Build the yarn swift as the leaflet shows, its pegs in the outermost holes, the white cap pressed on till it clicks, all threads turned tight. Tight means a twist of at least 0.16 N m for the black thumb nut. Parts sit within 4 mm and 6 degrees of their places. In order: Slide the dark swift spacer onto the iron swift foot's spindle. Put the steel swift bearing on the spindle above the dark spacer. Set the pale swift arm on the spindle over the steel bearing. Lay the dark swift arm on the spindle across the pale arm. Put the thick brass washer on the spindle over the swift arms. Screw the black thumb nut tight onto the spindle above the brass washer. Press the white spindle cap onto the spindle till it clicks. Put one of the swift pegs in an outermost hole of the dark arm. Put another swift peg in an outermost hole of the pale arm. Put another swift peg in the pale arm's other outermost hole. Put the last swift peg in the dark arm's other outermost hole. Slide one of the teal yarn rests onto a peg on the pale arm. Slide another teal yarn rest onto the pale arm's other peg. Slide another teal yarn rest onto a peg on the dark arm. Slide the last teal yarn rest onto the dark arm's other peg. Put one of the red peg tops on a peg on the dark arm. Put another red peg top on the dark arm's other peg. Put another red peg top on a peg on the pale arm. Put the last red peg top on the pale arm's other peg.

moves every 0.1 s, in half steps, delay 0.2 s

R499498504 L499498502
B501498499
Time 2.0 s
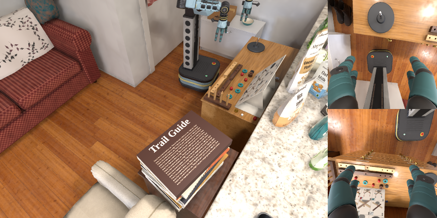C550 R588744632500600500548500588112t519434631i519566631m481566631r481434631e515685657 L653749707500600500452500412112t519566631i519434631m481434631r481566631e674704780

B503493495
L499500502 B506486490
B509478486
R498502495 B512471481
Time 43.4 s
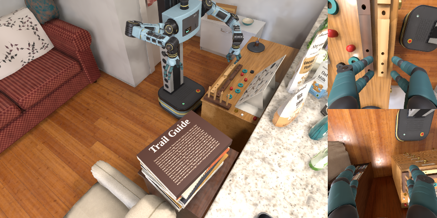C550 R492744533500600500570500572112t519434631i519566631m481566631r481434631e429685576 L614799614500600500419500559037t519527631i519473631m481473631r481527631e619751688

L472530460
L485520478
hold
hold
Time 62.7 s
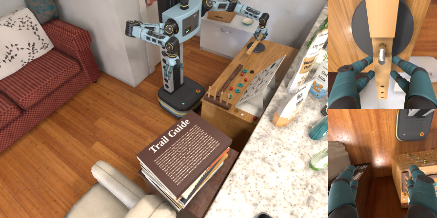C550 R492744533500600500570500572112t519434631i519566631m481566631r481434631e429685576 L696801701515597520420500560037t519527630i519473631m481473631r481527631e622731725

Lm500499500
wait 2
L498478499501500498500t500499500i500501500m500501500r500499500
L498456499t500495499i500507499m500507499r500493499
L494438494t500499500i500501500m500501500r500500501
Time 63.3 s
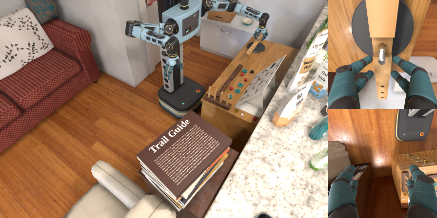C550 R492744533500600500570500572112t519434631i519566631m481566631r481434631e429685576 L696800701515597520420500560041t519529631i519471631m481471631r481528631e622730726

L487432483t500495499i500507499m500507499r500493499
L472432467499500502500t500501500i500498500m500498500r500502500
L457438447499500504500r500502500
L443450429496500505500i500497501
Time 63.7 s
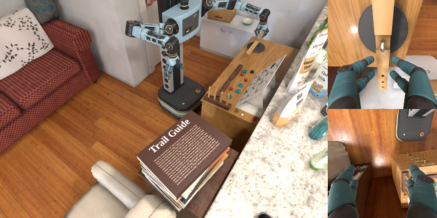C550 R492744533500600500570500572112t519434631i519566631m481566631r481434631e429685576 L694788698516597520420501560032t519525630i519476630m481476630r481524630e621726728

L433462415494500504500
L423476405494500506500
L420488402494498506500
L418500401493498508500
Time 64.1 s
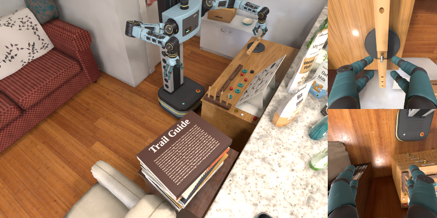C550 R492744533500600500570500572112t519434631i519566631m481566631r481434631e429685576 L682781683514598517420501560038t519527631i519473631m481473631r481527631e621725729

L420508402491498507500
L420516404492500506500
L420522404492500506500
L420526404494500506500e512530455
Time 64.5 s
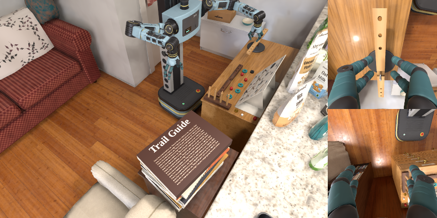C550 R492744533500600500570500572112t519434631i519566631m481566631r481434631e429685576 L668782666510599513420501559038t519527631i519473631m481473631r481527631e623729724

L422528404493500508500
L423530405492500506500
L425534406492500506500
L425536406492498506500
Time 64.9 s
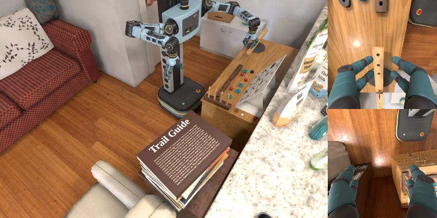C550 R492744533500600500570500572112t519434631i519566631m481566631r481434631e429685576 L653787648507599510420500559038t519527631i519473631m481473631r481527631e625736715

L427538406492498506500
L428538404492500506500
L430538405492500506500
L432538404492500506500
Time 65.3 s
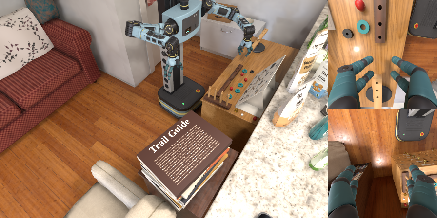C550 R492744533500600500570500572112t519434631i519566631m481566631r481434631e429685576 L640794631504600505419500559038t519527631i519473631m481473631r481527631e624743703

L433536402492500504500
L436534399
L438532399496500501500
L444526408
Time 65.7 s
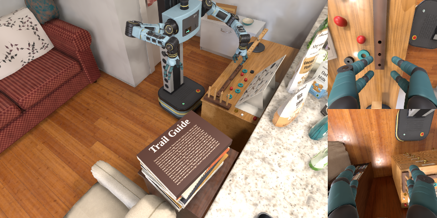C550 R492744533500600500570500572112t519434631i519566631m481566631r481434631e429685576 L627801613501600502419499559038t519527631i519473631m481473631r481527631e620750688

L450522419
L461518435
L470514453
L483508475
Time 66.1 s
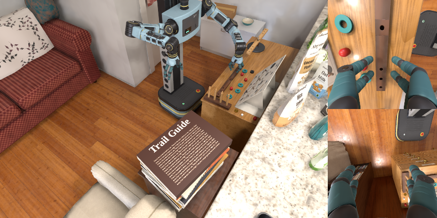C550 R492744533500600500570500572112t519434631i519566631m481566631r481434631e429685576 L618806597500600502419499559038t519527631i519473631m481473631r481527631e615752673

L493502491e500494489
hold
hold
hold
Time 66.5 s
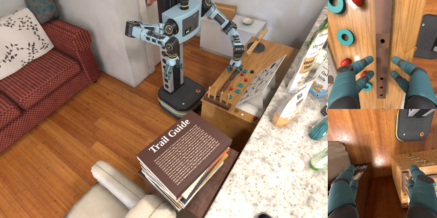C550 R492744533500600500570500572112t519434631i519566631m481566631r481434631e429685576 L615807594501600501419500559038t519527631i519473631m481473631r481527631e613752670

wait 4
L502500505
hold
hold
hold
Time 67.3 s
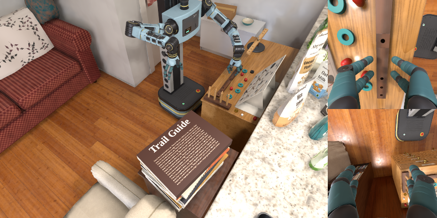C550 R492744533500600500570500572112t519434631i519566631m481566631r481434631e429685576 L616807594501600501419500559038t519527631i519473631m481473631r481527631e614752670

L499516502499502502500
L498532499
L498540499497504501500
L497536501
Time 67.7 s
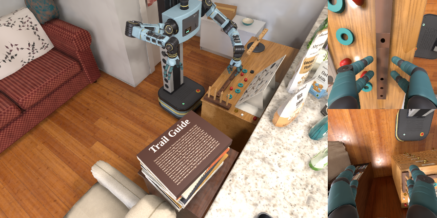C550 R492744533500600500570500572112t519434631i519566631m481566631r481434631e429685576 L616809594500600501419499559038t519527631i519473631m481473631r481527631e613753670

L499532504
L499526502
L501516503
hold
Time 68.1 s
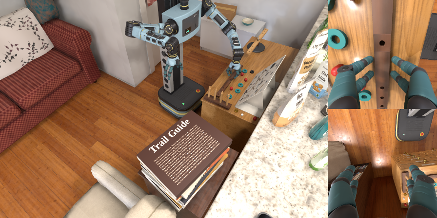C550 R492744533500600500570500572112t519434631i519566631m481566631r481434631e429685576 L615816594500600500420500560038t519527631i519473631m481473631r481527631e612754670

hold
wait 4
Lt500496501i500505500m500504501r500496501
hold
Lt500495500i500506500m500504500r500495500
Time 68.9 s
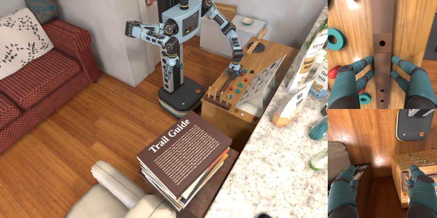C550 R492744533500600500570500572112t519434631i519566631m481566631r481434631e429685576 L615817594500600500420500560037t519527631i519473631m481473631r481527631e611755670

Lt500499500i500501500m500505500r500494500
L499500502t500495498i500507498m500507498r500493498
Lt500486495i500521492m500521493r500479492
Lt500477491i500534484m500532485r500467484
Lt500476490i500537481m500536482r500464481
L499490502m500536481
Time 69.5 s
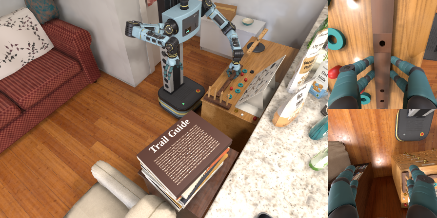C550 R492744533500600500570500572112t519434631i519566631m481566631r481434631e429685576 L615817594500600500420500560028t519522630i519477631m481478631r481522631e611755670

L499476502
L503460503
L510450508500504500500
L524442517500512500500
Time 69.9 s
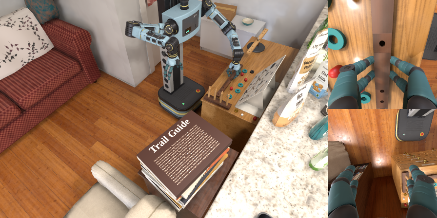C550 R492744533500600500570500572112t519434631i519566631m481566631r481434631e429685576 L615814594500600500420500560027t519521630i519478631m481478631r481522631e612754671

L542438532500524500500
L562434547499532502500
L576434561500540500500
L583438572502544501500
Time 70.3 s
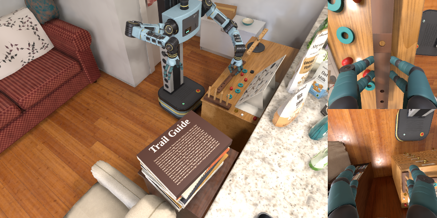C550 R492744533500600500570500572112t519434631i519566631m481566631r481434631e429685576 L621804597500600500426500568027t519521630i519478631m481478631r481522631e617750675

L587444578502544501500
L588448582502544501500
L586452586500544500500e527458567
L585456590500546500500
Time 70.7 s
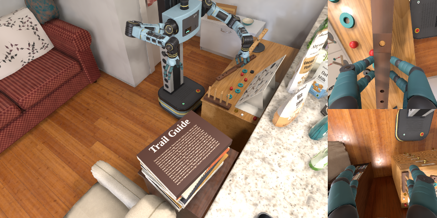C550 R492744533500600500570500572112t519434631i519566631m481566631r481434631e429685576 L636794609500600500447500585027t519521630i519478631m481478631r481522631e623744686

L584460592500544500500
L582464593500544500500
L581466595500544500500
L580470598502544501500
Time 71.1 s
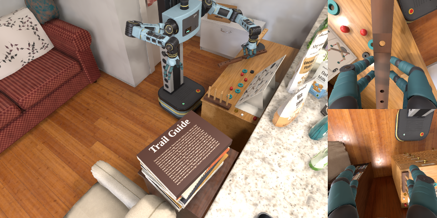C550 R492744533500600500570500572112t519434631i519566631m481566631r481434631e429685576 L652786625500600500473500596027t519521630i519478631m481478631r481522631e627737699

L579474600502544501500
L576480601502544501500
L576484603501544498500
L573488605501544498500
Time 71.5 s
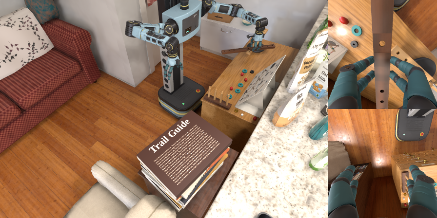C550 R492744533500600500570500572112t519434631i519566631m481566631r481434631e429685576 L667781642500600500501500600027t519521630i519478631m481478631r481522631e627732709

L573494605501546498500
L573500605500546500500
L573506605502544501500
L567510598503542499500
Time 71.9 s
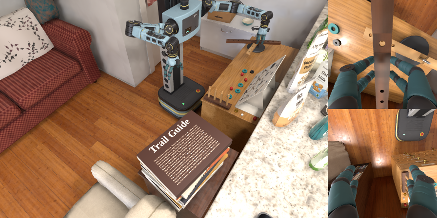C550 R492744533500600500570500572112t519434631i519566631m481566631r481434631e429685576 L681780661500600500529500596027t519521630i519478631m481478631r481522631e627728715

L560516589501538498500
L550516575501532498500
L539516558501522498500
L525512537503514499500
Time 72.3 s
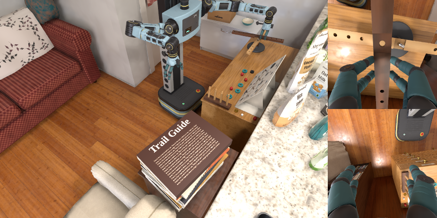C550 R492744533500600500570500572112t519434631i519566631m481566631r481434631e429685576 L693782678499600499553501585027t519521630i519478631m481478631r481522631e627728715

L511508517
hold
L497498501501500498500
hold
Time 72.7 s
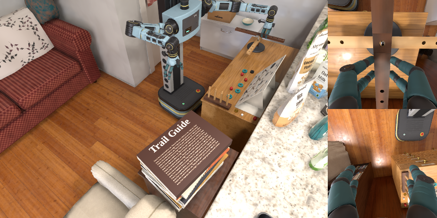C550 R492744533500600500570500572112t519434631i519566631m481566631r481434631e429685576 L698784684499600500560500580027t519521630i519478631m481478631r481522631e627728713

hold
hold
hold
hold
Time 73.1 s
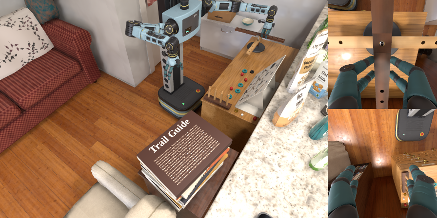C550 R492744533500600500570500572112t519434631i519566631m481566631r481434631e429685576 L698785684500600500560500580027t519521630i519478631m481478631r481522631e627728714

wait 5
L496496499
hold
hold
hold
L503508497501500503500
L506518494
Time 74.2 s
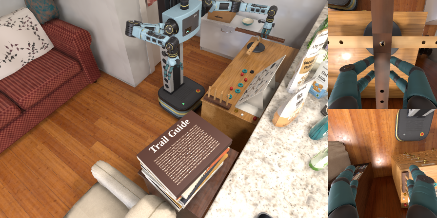C550 R492744533500600500570500572112t519434631i519566631m481566631r481434631e429685576 L698784684500600500560500580027t519521630i519478631m481478631r481522631e627728714

L505526493
L501530498
L497532501
L497530501
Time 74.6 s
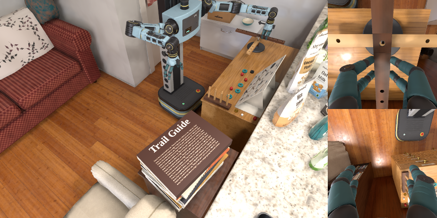C550 R492744533500600500570500572112t519434631i519566631m481566631r481434631e429685576 L699789683499600500560500580027t519521630i519478631m481478631r481522631e628729710

L497524501
L498520499
L497514501
L497510501
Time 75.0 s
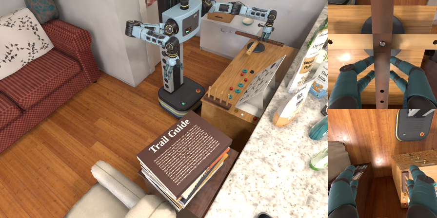C550 R492744533500600500570500572112t519434631i519566631m481566631r481434631e429685576 L699794683499600500560500580027t519521630i519478631m481478631r481522631e628731708

L497510501
L497512501
L498512499
L496510499
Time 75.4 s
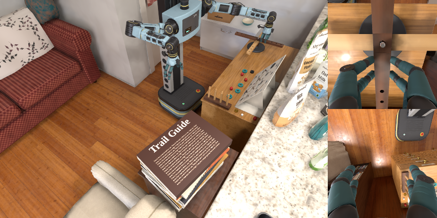C550 R492744533500600500570500572112t519434631i519566631m481566631r481434631e429685576 L699797683499600500560500580027t519521630i519478631m481478631r481522631e628732707

hold
hold
L497498501
hold
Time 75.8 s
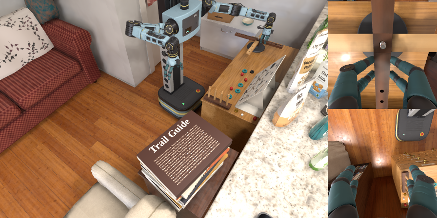C550 R492744533500600500570500572112t519434631i519566631m481566631r481434631e429685576 L699798683499600500560500580027t519521630i519478631m481478631r481522631e628732707

hold
L498502499t500478491i500537480
L498504499
L496506501
L496506501
L497502501500498500500
